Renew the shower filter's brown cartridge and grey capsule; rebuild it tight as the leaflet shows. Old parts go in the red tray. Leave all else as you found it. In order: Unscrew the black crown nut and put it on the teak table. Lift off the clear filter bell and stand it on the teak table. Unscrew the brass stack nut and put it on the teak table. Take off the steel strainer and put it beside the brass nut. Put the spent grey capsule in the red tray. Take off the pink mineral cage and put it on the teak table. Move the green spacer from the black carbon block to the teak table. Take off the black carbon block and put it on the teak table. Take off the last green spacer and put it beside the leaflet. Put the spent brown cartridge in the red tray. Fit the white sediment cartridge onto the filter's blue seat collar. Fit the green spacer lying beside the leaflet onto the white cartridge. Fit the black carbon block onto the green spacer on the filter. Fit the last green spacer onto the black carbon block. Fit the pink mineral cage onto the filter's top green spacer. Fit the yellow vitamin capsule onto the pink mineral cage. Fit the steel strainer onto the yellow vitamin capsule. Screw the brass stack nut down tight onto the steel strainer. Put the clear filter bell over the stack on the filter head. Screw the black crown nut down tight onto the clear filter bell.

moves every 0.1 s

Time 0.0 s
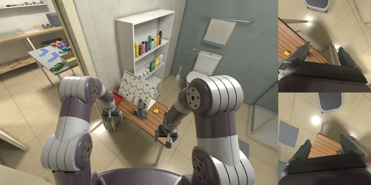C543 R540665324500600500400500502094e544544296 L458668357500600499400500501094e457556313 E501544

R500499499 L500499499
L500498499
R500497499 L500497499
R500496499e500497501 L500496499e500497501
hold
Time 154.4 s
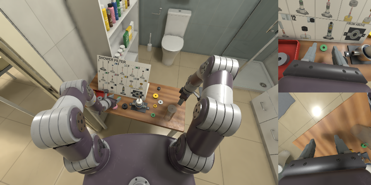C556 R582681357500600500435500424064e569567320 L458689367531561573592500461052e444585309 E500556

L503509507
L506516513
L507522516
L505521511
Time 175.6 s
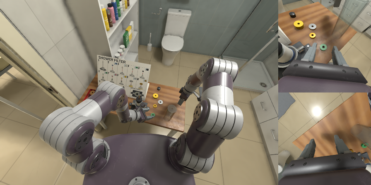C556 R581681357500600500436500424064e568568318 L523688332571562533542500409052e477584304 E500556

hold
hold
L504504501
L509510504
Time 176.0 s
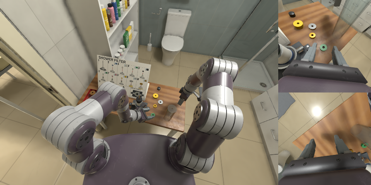C556 R582681357500600500435500424064e569568318 L524690333571562533542500409052e478585305 E500556

L513517506
L515521507
L511520504
L505515501
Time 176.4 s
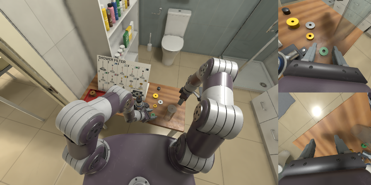C556 R581681357500600500436500424064e568568318 L530698335571562533542500409052e482594307 E500556

L501507500
hold
hold
L499499499500500500460
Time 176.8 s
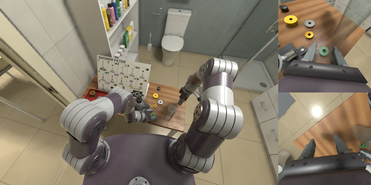C556 R582681357500600500435500424064e568568318 L530700336571562533542500409052e483596307 E500556

L499500499500500500460
L499500499500500500460
hold
L499498499
L499493499
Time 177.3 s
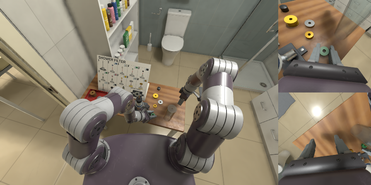C556 R582681357500600500436500424064e568568318 L530700335571562533542500409031e483595307 E500556

L499485500
L498472501
L495460502500499499500
L489452506500495499500
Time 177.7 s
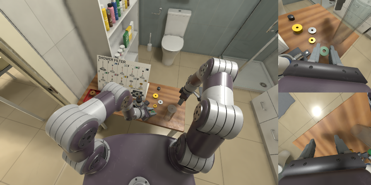C556 R582681357500600500435500424064e568568318 L529689336571562534543500410031e480585305 E500556

L485450511500492500500
L482451514500491500500
L480451515500491500500
L478451515500490500500
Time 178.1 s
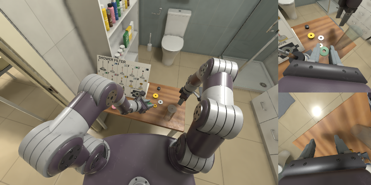C556 R582681357500600500436500424064e569568318 L521665343566562544555500417031e473566297 E500556

L478451515500490500500
L478451516500489500500
L476454518500489500500
L473466520500492500500
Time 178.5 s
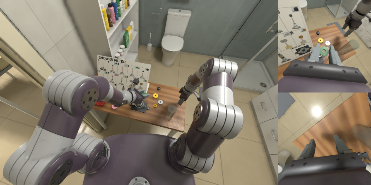C556 R582681357500600500436500424064e569568318 L511646350559561553567500426031e465552287 E500556

L472480520
L479496515
L489506508
L496509503
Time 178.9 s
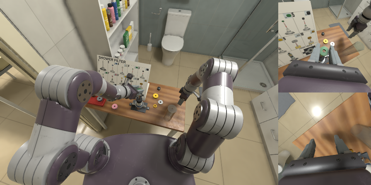C556 R582681357500600500436500424064e569568318 L504645355558562554568500427031e462549288 E500556

L498507500
L499504499
hold
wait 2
L500500499
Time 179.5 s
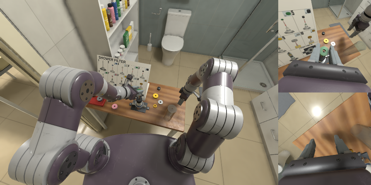C556 R582681357500600500436500424064e569568318 L504647356557562554569500427031e462551290 E500556

L500503499
L500504499e502503506
Re500500500 L500504499e502501508
L499504499e502502507
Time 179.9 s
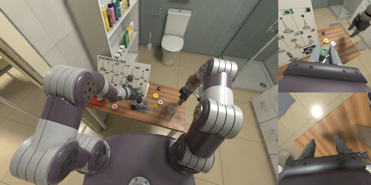C556 R582681357500600500436500424064e569569318 L504649356557562554568500427031e462552292 E500556

Re500501499 L499505499e502502507
L499504499e501502506
L499504499e502503504
L499504499e501504503
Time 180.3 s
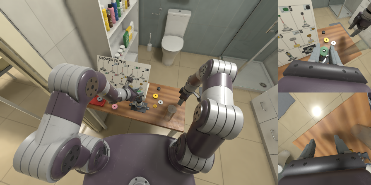C556 R582681357500600500436500424064e569569318 L504651356557562554568500427031e463553294 E500556

L500504499e501504503
L500504499e502504504
L499504499e501504504
L499504499e501503504
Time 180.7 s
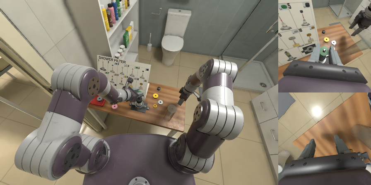C556 R582681357500600500436500424064e568568318 L504653356558562554568500427031e463554296 E500556

L499504499
L500504499
L499505499
L499505499
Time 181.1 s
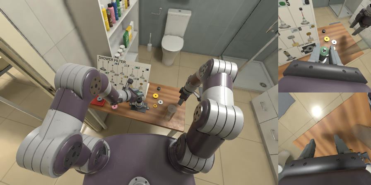C556 R582681357500600500436500424064e568568318 L504655356557562554568500427031e464556297 E500556

L499504499
L500504499
L500504499
L499503499
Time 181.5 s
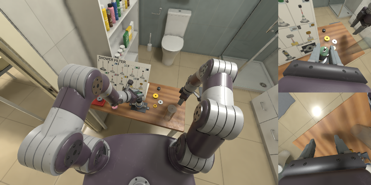C556 R582681357500600500436500424064e568568318 L504658356558562554568500427031e464557299 E500556

hold
hold
hold
L500506499
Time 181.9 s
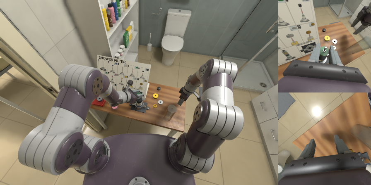C556 R582681357500600500436500424064e568568318 L504658356557562554568500427031e464558299 E500556

L500514499
L499521499
L499524499
L499521499
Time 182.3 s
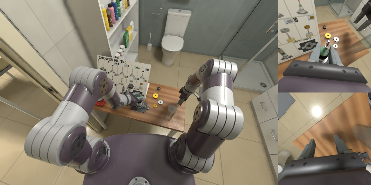C556 R582681357500600500436500424064e568568318 L504668356558562554568500427031e465565304 E500556

L499513499
L499506499
hold
hold
hold
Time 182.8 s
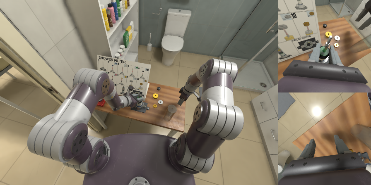C556 R582681357500600500436500424064e568568318 L504670356557562554569500427031e466568306 E500556

L500499499500500500515
hold
hold
hold
L497497497
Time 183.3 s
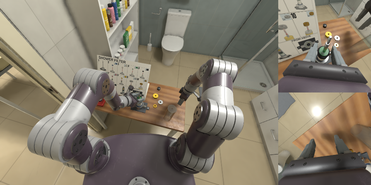C556 R582681357500600500436500424064e568568318 L504670356557562554569500427046e466568306 E500556

L494493494
L488486489
L481478483
L470480480500500500518
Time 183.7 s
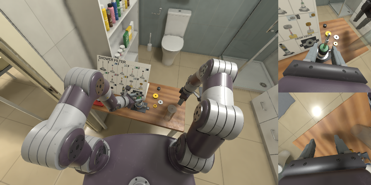C556 R582681357500600500436500424064e568568317 L500666352557562554569500427046e462562301 E500556

L459492483500499500500
L453506489500498500500
L450516493500497500500
L450520495500497500500
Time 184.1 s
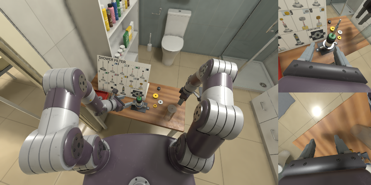C556 R582681357500600500436500424064e569569318 L483664347557561555570500429064e449562301 E500556

L450521495500497501500
L450522495500497501500
L450524496500497501500
L456527499500497501500
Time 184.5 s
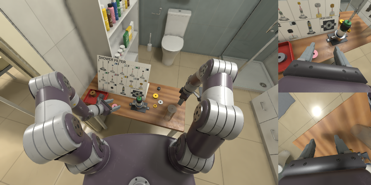C556 R582681357500600500436500424064e569568318 L460675344554561558573500432064e432571303 E500556

L467531505
L481529508499498501500
L494521508
L501511505
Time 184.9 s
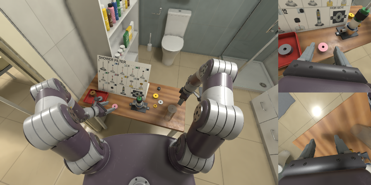C556 R582681357500600500436500424064e569568317 L451686347553561559574499433064e425582306 E500556

L502504501
hold
hold
hold
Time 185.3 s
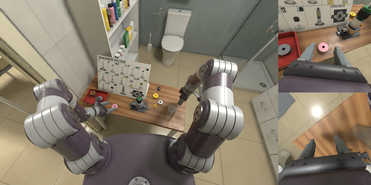C556 R582681357500600500436500424064e569568318 L451688347552562559575500433064e425583307 E500556

hold
hold
L501499500
hold
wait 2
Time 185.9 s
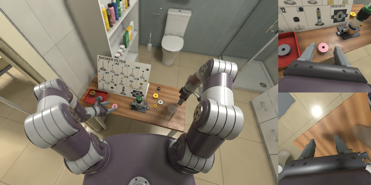C556 R582681357500600500436500424064e569568318 L452688348552562559575500434064e425583307 E500556

L503504503
L507509507
L511516511
L512521513
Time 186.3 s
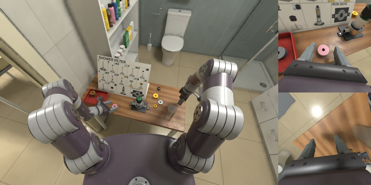C556 R582681357500600500436500424064e569568318 L455693352553562559575500433064e427587310 E500556

L509520509
L503516503
L500508499
L500502498
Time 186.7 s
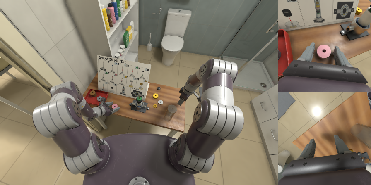C556 R582681357500600500435500424064e569568317 L457699353553562559575500433064e429594313 E500556

hold
hold
L500499500500500500460
L500499499500500500460
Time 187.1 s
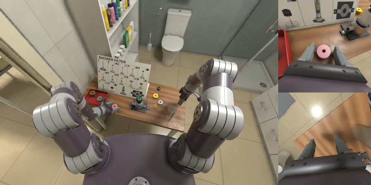C556 R582681357500600500436500424064e569568317 L457699353552562559575500433046e429594313 E500556

L500499499500500500460
L500500499500500500490
L500499499501500500490
L500493499500500500490
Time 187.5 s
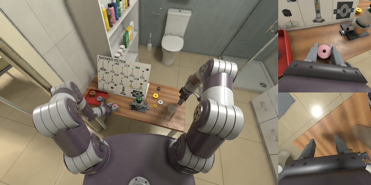C556 R582681357500600500436500424064e569568317 L457699353552561559575500434043e429594313 E500556

L500485500500500500500
L503473499
L508463499
L517457499500502499500
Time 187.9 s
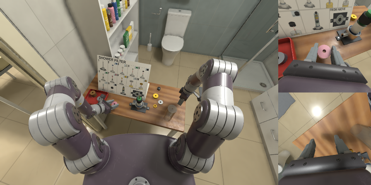C556 R582681357500600500436500424064e569568317 L459686353552562559575501434043e432583310 E500556

L526455500500503499500
L531456501500503499500
L533457501501503499500
L534458500501503499500
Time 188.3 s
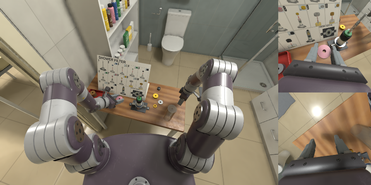C556 R582681357500600500436500424064e569568318 L470670354554562557573500432043e443566305 E500556

L535458500500503499500
L535458500500503499500
L535458500500503499500
L536460500500503499500
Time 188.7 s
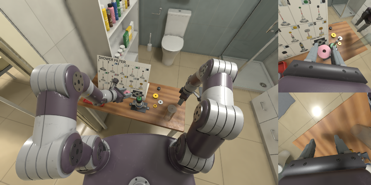C556 R582681357500600500436500424064e568568318 L486650355556562555570500429043e453553295 E500556

L538464501500503499500
L539475501
L537488501
L526499500
